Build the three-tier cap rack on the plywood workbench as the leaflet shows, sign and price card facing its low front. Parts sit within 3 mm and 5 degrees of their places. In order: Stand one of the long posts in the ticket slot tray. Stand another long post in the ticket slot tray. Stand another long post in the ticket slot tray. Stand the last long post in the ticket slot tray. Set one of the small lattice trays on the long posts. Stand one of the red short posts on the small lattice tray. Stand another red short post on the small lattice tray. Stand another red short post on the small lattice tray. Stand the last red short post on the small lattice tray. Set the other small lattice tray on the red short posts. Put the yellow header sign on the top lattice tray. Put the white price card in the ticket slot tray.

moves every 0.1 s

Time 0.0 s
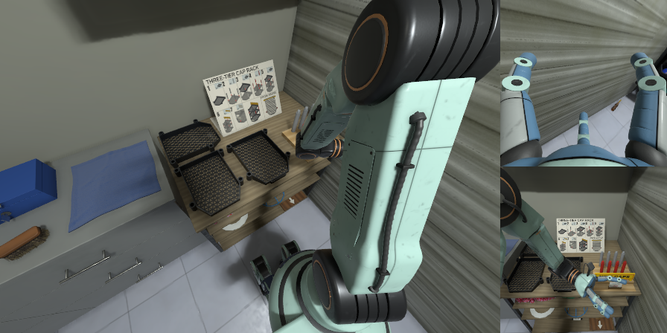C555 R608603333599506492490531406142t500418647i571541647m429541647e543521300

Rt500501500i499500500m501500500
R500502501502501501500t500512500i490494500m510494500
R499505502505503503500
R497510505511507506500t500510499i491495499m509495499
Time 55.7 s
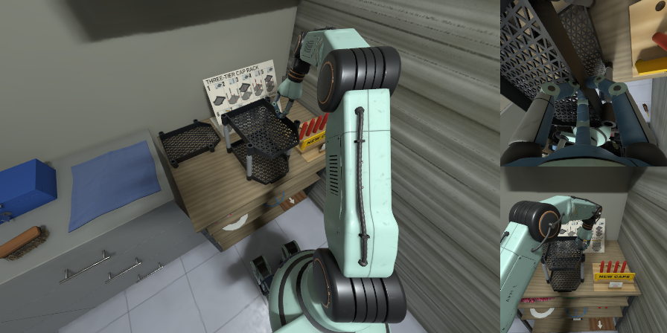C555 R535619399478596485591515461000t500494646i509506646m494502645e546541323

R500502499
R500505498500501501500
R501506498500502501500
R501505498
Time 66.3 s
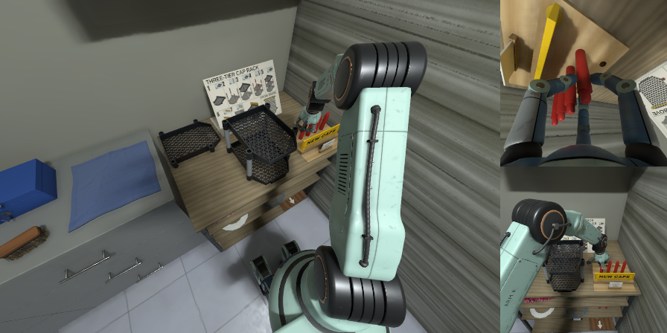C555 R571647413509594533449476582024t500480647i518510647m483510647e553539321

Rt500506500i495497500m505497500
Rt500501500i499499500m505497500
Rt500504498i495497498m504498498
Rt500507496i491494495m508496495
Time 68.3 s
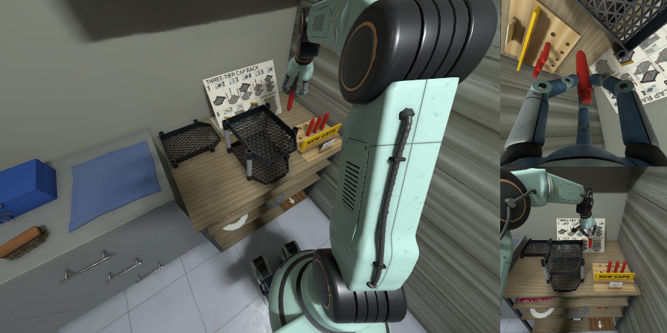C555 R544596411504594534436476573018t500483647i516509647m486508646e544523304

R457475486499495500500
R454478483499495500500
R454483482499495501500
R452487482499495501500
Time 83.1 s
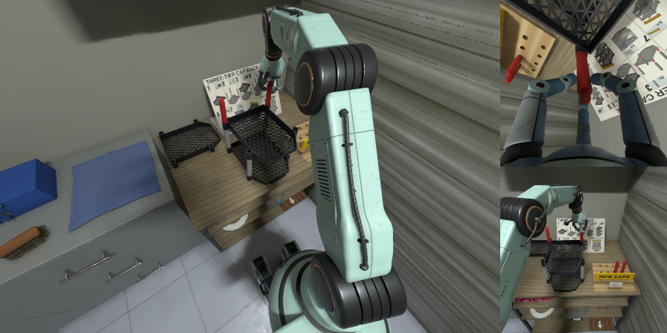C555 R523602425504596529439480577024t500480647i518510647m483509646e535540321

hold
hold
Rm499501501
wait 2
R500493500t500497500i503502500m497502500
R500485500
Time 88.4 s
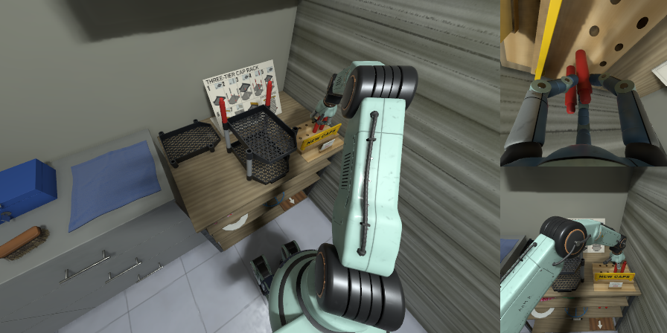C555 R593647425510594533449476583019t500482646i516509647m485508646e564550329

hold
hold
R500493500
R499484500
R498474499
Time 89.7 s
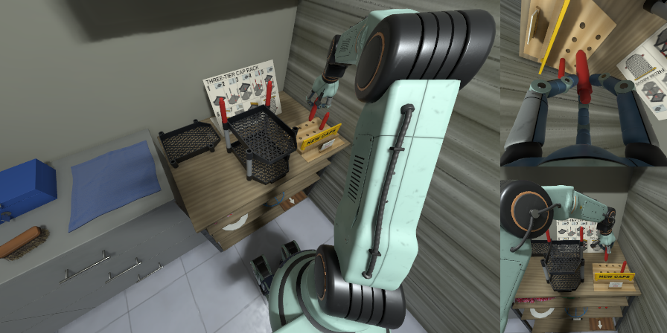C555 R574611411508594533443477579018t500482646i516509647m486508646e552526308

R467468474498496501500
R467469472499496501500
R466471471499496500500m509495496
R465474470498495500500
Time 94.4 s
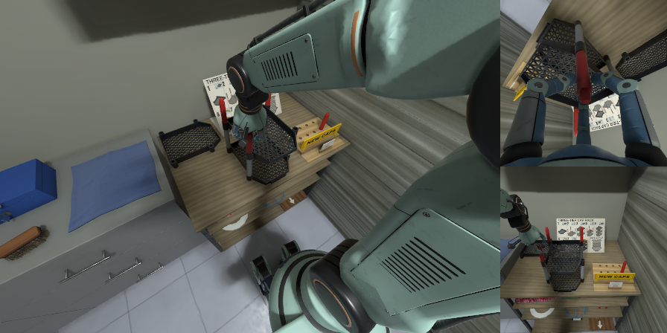C555 R500602353499596529425480563027t500478647i519511647m482511647e543507265

Rt500499500m498501500
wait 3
R500493500t500497500i503502500m497502500
R500484500
R500474500
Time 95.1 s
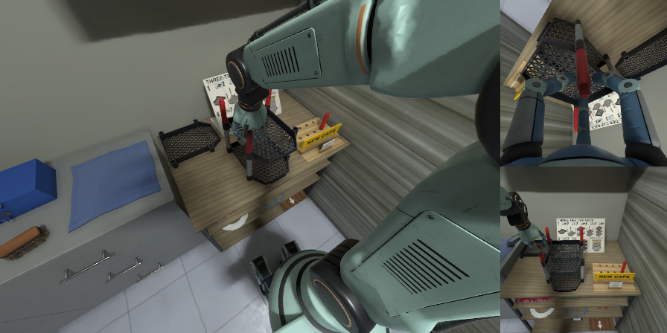C555 R500598353499596529425480563032t500476647i521512647m479512647e544507264

R503468501
R513470509500501500500
R525478518500502500500
R535488526501502500500
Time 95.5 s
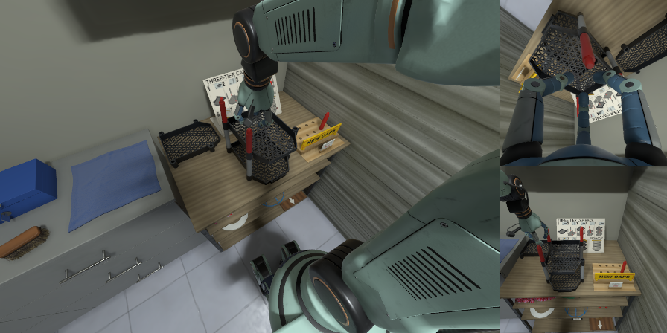C555 R506586356499596529426480564035t500475647i522513647m478513647e545507262

R542496531501503500500
R544502532501503500500
R543506532501504499500
R544510533501504499500
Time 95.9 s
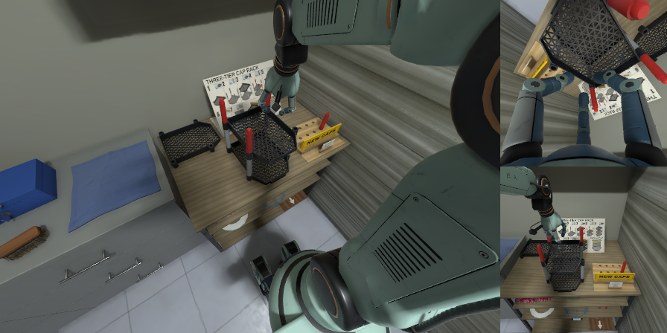C555 R522586368500595530428479567035t500475647i522513647m478513647e543508267

R543513533501504499500
R542515532501504499500
R542517532501504499500
R541519532501505499500
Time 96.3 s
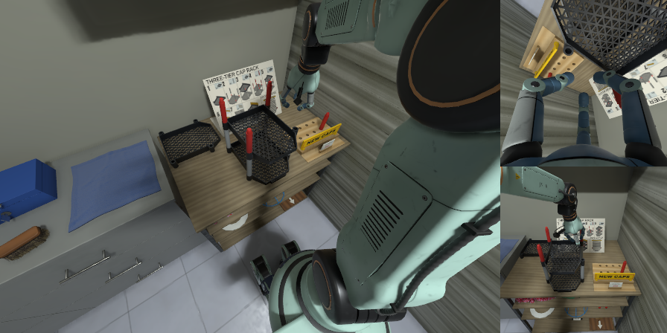C555 R544592384502595530433479571035t500475647i522513647m478513647e543511280

R539521532502505500500
R539522532502504500500
R539523532501504499500
R539522532501505499500
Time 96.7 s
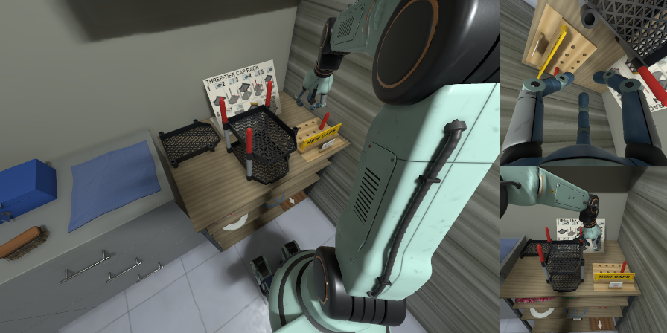C555 R559601396504595531437478574035t500475647i522513647m478513647e547517295

R539521532502505499500
R541519532502504499500
R541518531502504500500
R540519531501504500500
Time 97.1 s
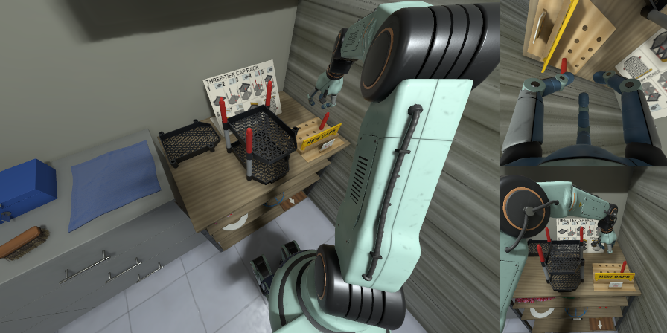C555 R579610411506594532442477578035t500475647i522513647m478513647e555527309

R540520532501504499500
R539522531502504499500
R538526529502503499500
R532532524502503500500
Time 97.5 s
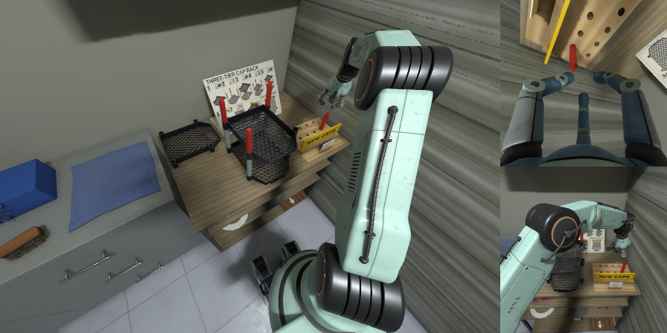C555 R594619423508594533446477581035t500475647i522513647m478513647e564542322

R525536519501503500500
R513529511
R505520504501501499500
R501510501
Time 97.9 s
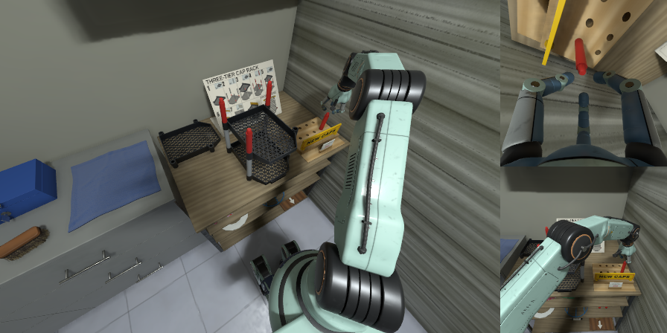C555 R603632429509594533449476583035t500475647i522513647m478513647e569552328

hold
hold
hold
hold
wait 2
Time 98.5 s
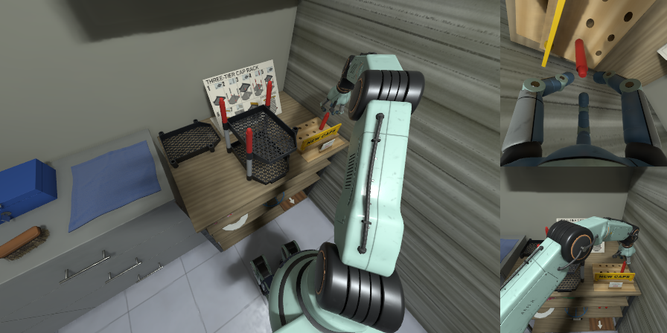C555 R603634429510594533449476583035t500475647i522513647m478513647e569553329

R501506501
R501514503
R501523504
R501529503t500501500i498499500m501499500
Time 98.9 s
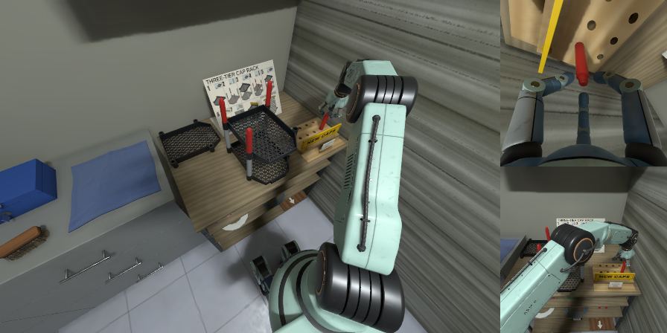C555 R604639430510594533449476583035t500475647i522513647m478513647e569556331

R501525502t500504499i494497498m505497498
R500518500t500501500i499499500m501500500
R499508500t500503499i496497498m504498499
Rt500499501i501501501m499500501
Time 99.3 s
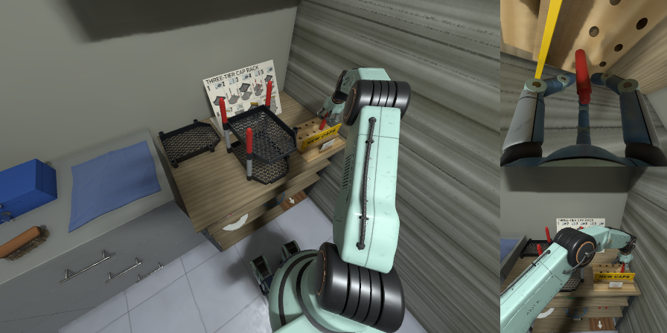C555 R604647431510594533449476583027t500478646i518510646m481511646e570559332

R500500500
Rt500504501i497499501m503498501
Ri496497500
Rt500506500i495497500m505497500
Rt500506500i495497500m505497500
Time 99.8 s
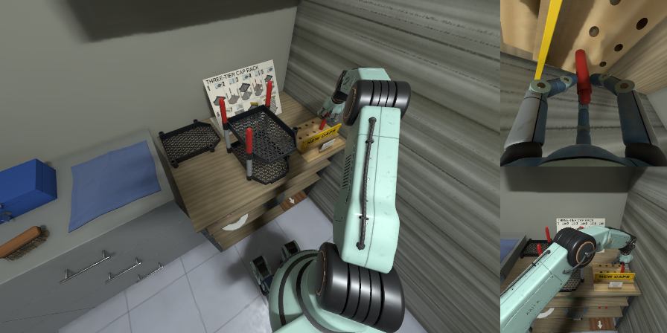C555 R604647431510594533449476583022t500481647i516509647m483509647e570559332

Rt500502499i498499499m502499499
Rt500505497i494496496m506496496
Rt500508496i490493494m511494494
Rt500510496i488493494m512494494
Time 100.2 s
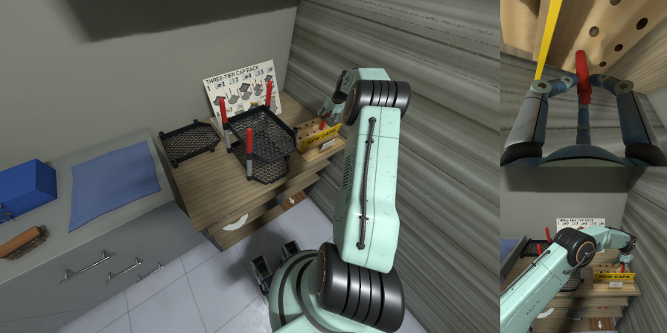C555 R604647431510594533449476583019t500482647i515509647m485509646e570559332

Rt500509496
hold
Ri489493494
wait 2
R500493500
R500484500
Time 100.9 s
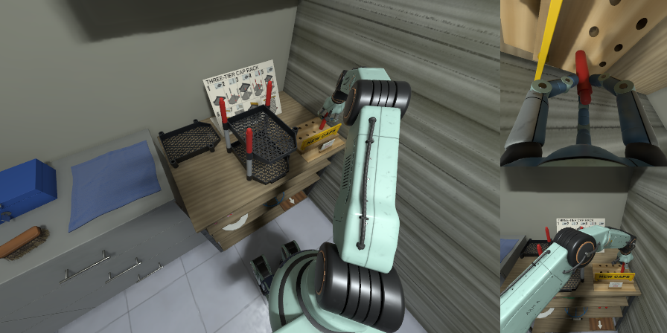C555 R604647431510594533449476583018t500483647i515509647m485509646e570559332

R498470498
R494460496
R485457488
R476460481
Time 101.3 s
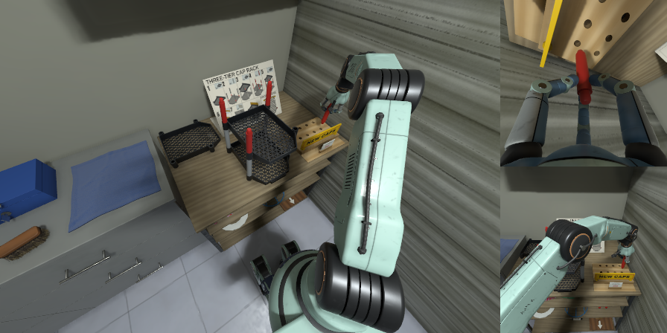C555 R602633430510594534449476583018t500483647i515509647m485509646e567550327

R469463475499499500500
R466468473
R466469473499499501500
R466469473
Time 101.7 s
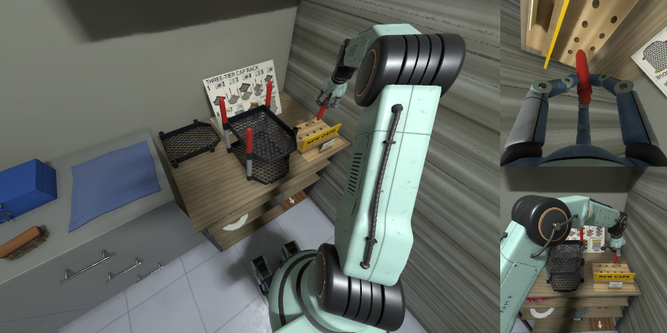C555 R587616418510594534448476582018t500483647i515509647m485509646e558533316

R467467473498499501500
R468465473
R469465473498499501500
R468466472498499501500
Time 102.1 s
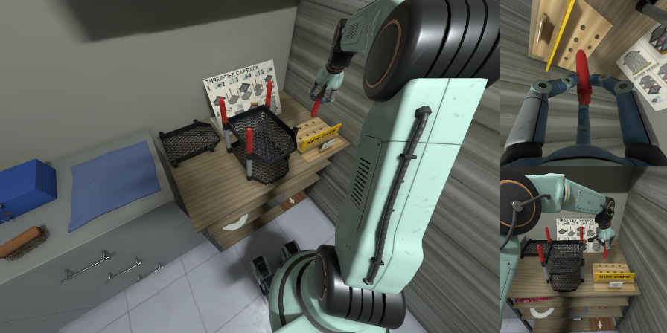C555 R574603408509594533448476582018t500483647i515509647m485509646e551522302

R467469471497499500500i489492494
R467473470
R466483468498500501500
R467493467498500501500
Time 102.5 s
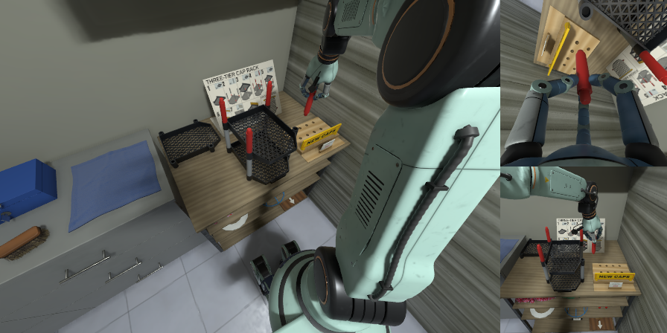C555 R558590393508595530447478582018t500483647i515509647m485509646e546514288

R474503473
R482510482
R490512490
R495509495
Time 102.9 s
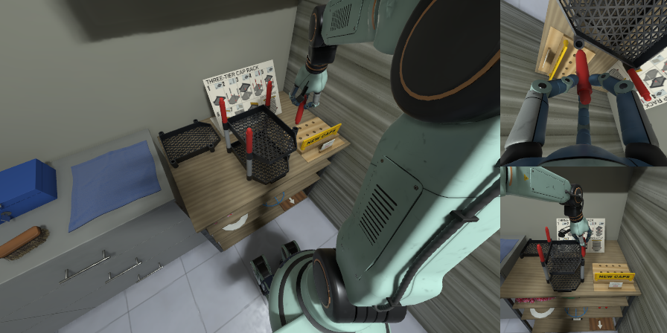C555 R549593384508595529447479582018t500483647i515509647m485509646e544511281

R498505497499499501500
hold
hold
hold
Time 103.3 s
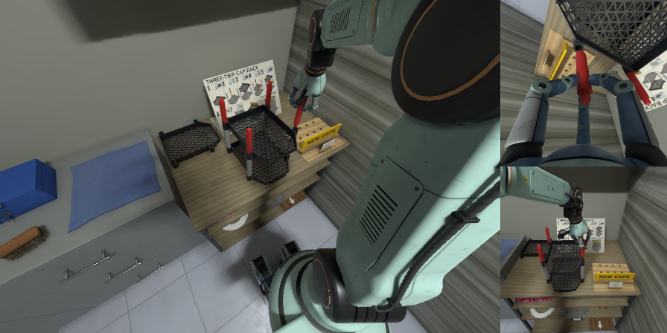C555 R549594383507596529446479582018t500483647i515509647m485509646e544511281

hold
Rm510495496
hold
hold
R501503499
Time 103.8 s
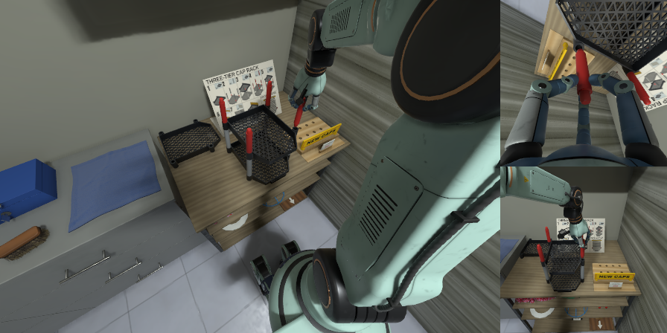C555 R549594383507596529446479582018t500483647i515509647m485509647e544511281

R501506498
R501506498
R501506499
R500506500
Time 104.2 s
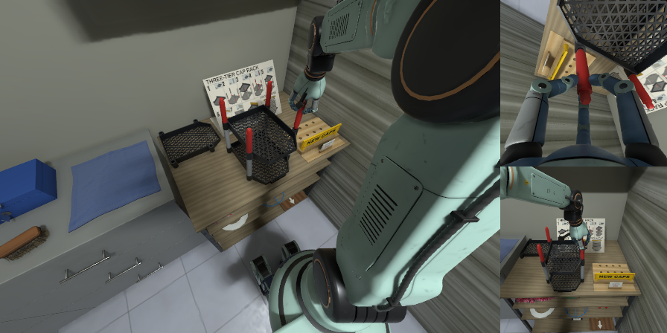C555 R549597383507596529446479582018t500483647i515509647m485509647e544511281

R500506500
R500507499
R500507499
R500507499
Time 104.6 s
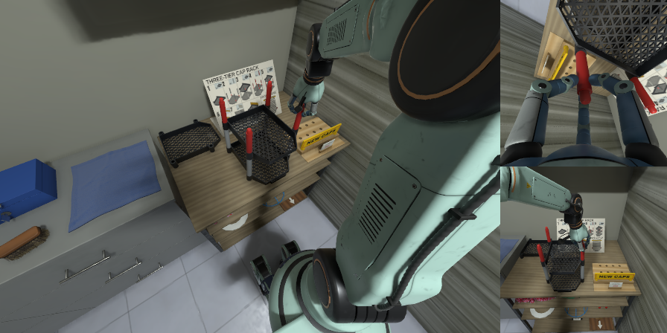C555 R549600383507596529446479582018t500483647i515509647m485509647e544512282

R500507499
R500505499
hold
hold
Rt500504498i494496497m505497498
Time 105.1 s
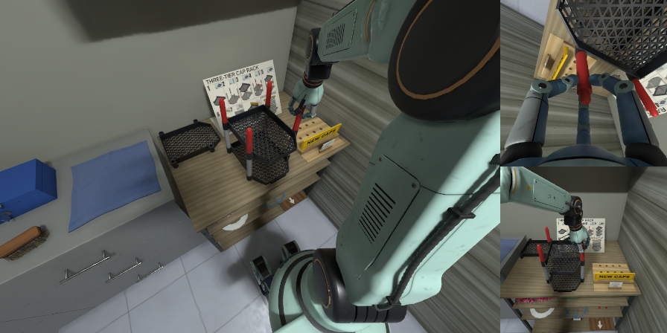C555 R549602382507596529446479582018t500483647i515509647m485509647e544512282

Rt500501500i499500500m501500500
Rt500498500i502501500m498501500
Rt500496500i504502500m497502500
Rt500496500m497502500
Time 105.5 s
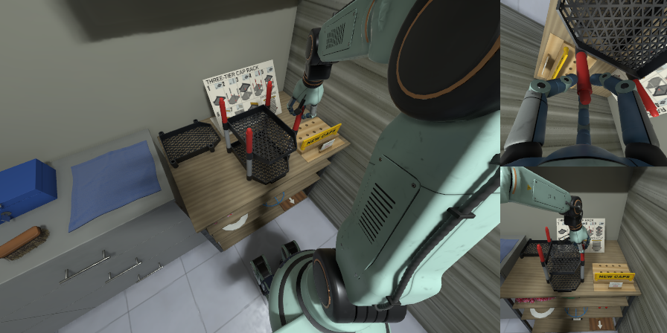C555 R549602382507596529446479582023t500480647i517510647m483510647e544512282

Rt500497500
Rm498501500
hold
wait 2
R500492501t500498500i502501500m498501500
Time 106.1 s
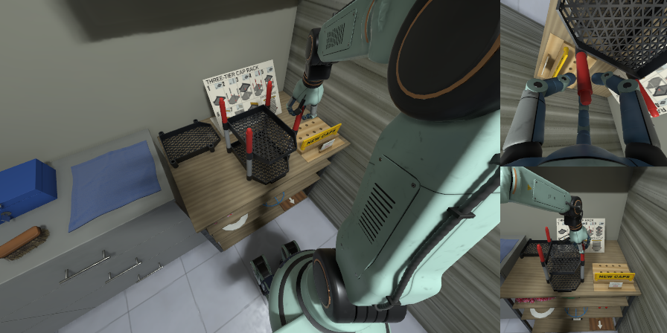C555 R549602382507596529446479582029t500477647i519511647m481511647e544512282

R500484500
R500476500i502501500
R497471499
R487471498500497500500
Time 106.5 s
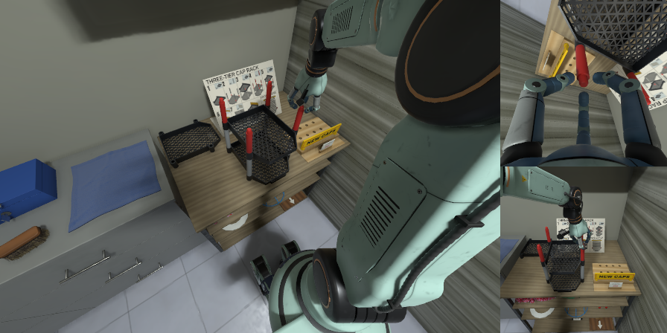C555 R549592382507596529446479582033t500476647i521513647m479512647e544511279

R474476496500494499500
R460485493500492499500
R451496491501490499500
R448507490501489500500
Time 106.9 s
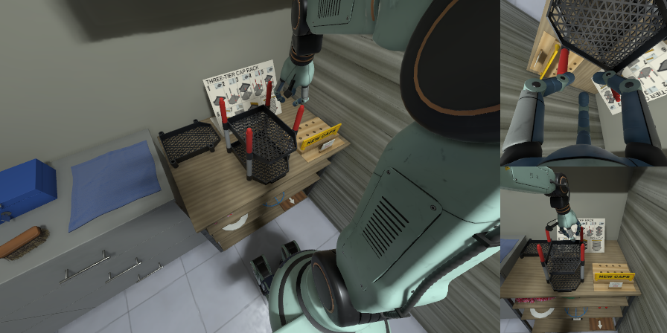C555 R533586380505595530437480575033t500475647i522513647m479512647e542510276

R448515489501488500500
R451521491500488500500
R451525492500488500500
R452526493501487500500
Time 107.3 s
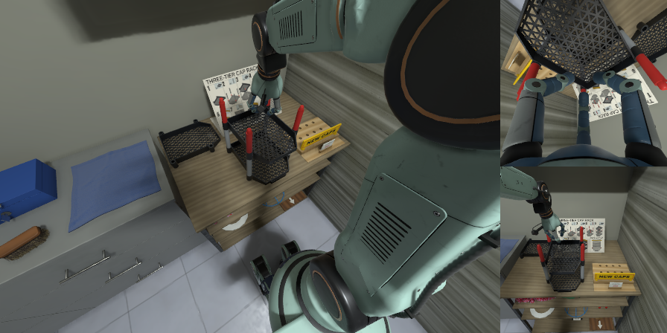C555 R514592376501595531426480564033t500475647i522513647m479512647e539510277

R452527493501486500500
R454528495501487500500
R453530497500487499500
R453530499500486499500
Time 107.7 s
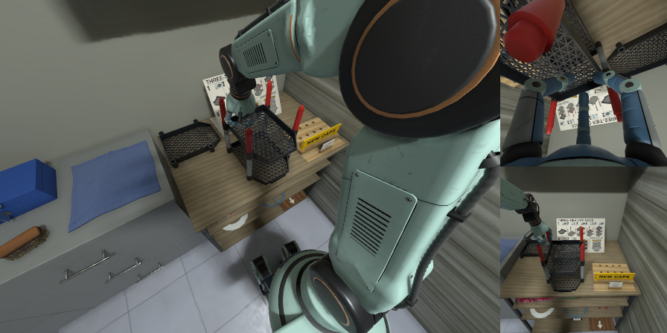C555 R490606374496595532413481546033t500475647i522513647m479512647e533514283

R454529500500487500500
R454529503501487500500
R454529505501487500500
R454529507500488500500
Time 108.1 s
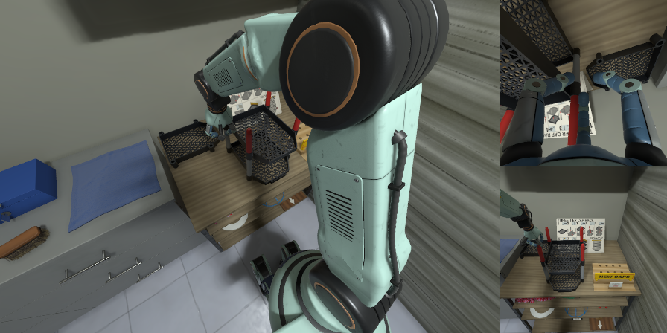C555 R470619375491595531406482528033t500475647i522513647m479512647e522521293

R455530509500488499500
R456531510500488499500
R456532512500489500500
R458533514500490500500
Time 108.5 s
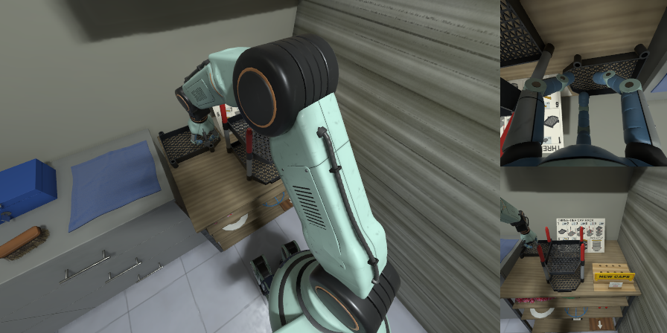C555 R453631378488595529402484513033t500475647i522513647m479512647e509533303

R461535514501490500500
R467537513501491500500
R473538511500493500500
R483531507500495500500
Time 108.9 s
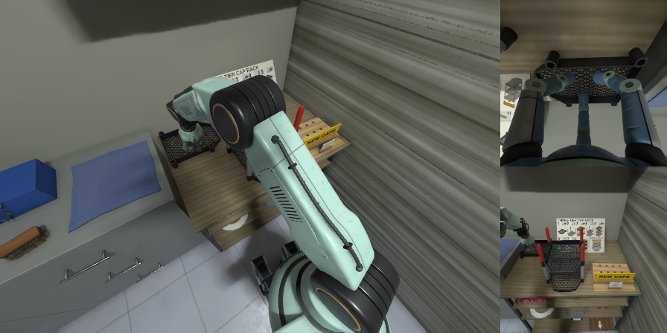C555 R435649384485595526401485499033t500475647i522513647m479512647e498550311

R494520504501497501500
R499510502
hold
hold
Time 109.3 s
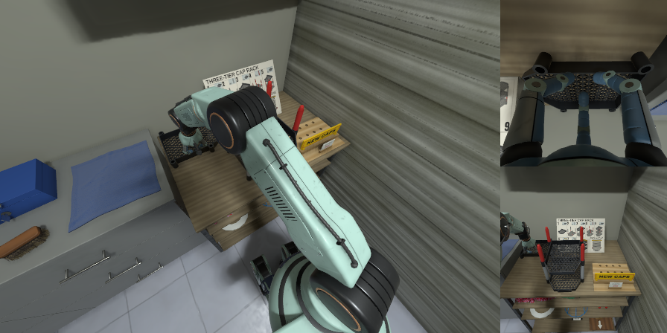C555 R433654385484595527401484496033t500475647i522513647m479512647e496554312

hold
hold
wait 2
R498507502t500502500i498499500m501499500
R495515505
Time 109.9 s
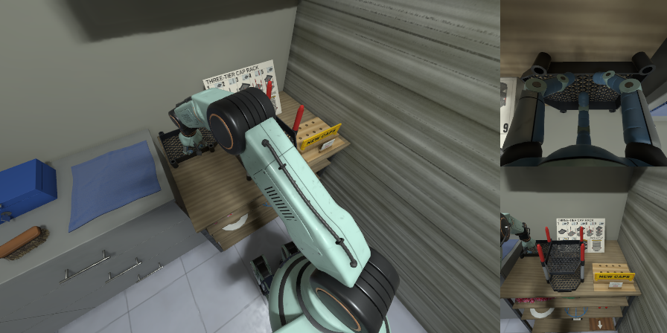C555 R433656386484595527401484496031t500476647i521512647m479512647e496555313

R494525506t500501500
R495531506
R497527503
R499519501
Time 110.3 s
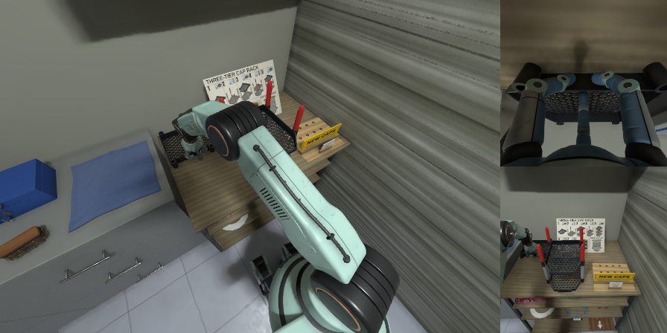C555 R431668388484595526401485496030t500477647i520512647m480512647e493564316

R500509500500500500500
hold
R500500500
Rt500506500i495497500m505497500
hold
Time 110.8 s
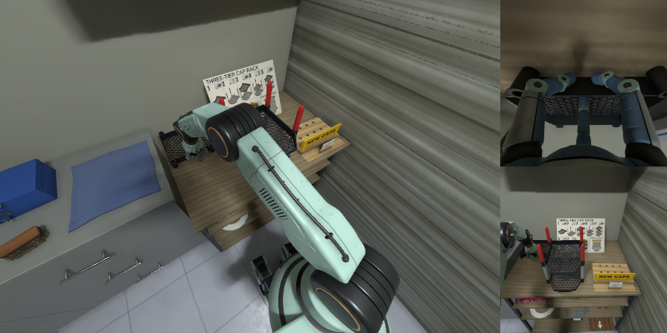C555 R431669388484595526401485496028t500478647i519511647m481511647e493565316

Rt500506500i495497500m505497500
Rt500506500i495497500m505497500
Rt500506500i495497500m505497500
Rt500506500i495497500m505497500
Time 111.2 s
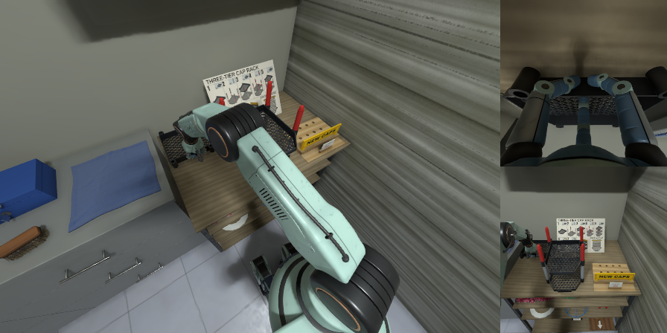C555 R431669388484595526401485496013t500486647i513507647m487507647e493565316

Rt500506499i495497499m506497499
Rt500506499i495497499m503498499
Rt500506499i495497499m501499499
Rt500506500i495497500
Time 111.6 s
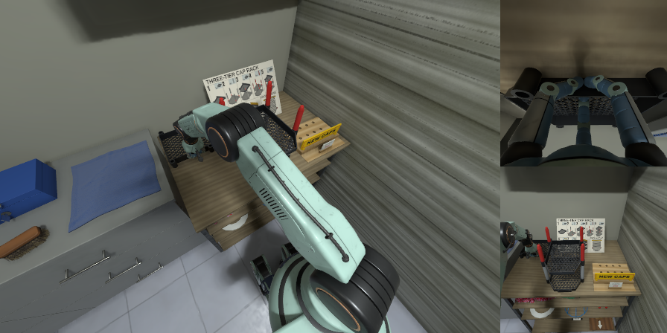C555 R431669388484595526401485496005t500491647i509505647m489507648e493565316

Rt500502499i498499499m504497498
Rt500512492i485492489m518489489
Rt500523483i473484476m531481476
Rt500526481i470483472m534480471
Rt500520486i475486479m529483477
hold
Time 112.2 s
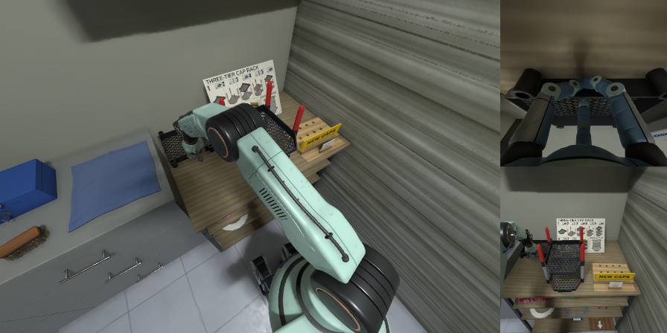C555 R431669388484595526401485496000t500494646i506502645m489506647e493565316

Rt500520487
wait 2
R500496500
R500490500
R500483500
